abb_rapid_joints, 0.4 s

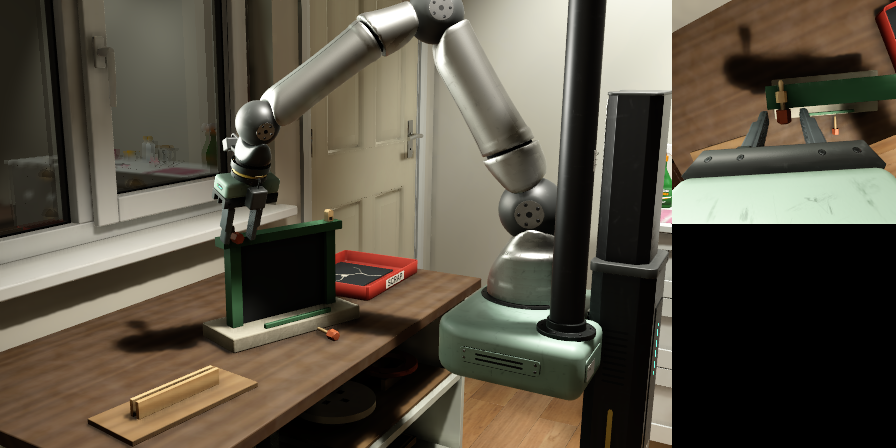R joints -12 23 27 106 -38 48 80, 515 240 218, 33 -12 -94, -34 -94 0, 44. Torso joints 483. Camera -326 1251 515, 52 -83 -21, -85 -53 0
MoveAbsJ [-11.9,23.0,26.9,106.0,-37.8,47.6,80.2], vmax, fine, tool0;
g_MoveTo 44.4;
Set_torso [482.5];

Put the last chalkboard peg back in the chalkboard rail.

MoveAbsJ [-14.7,18.2,27.2,114.2,-37.7,45.2,85.8], vmax, fine, tool0;
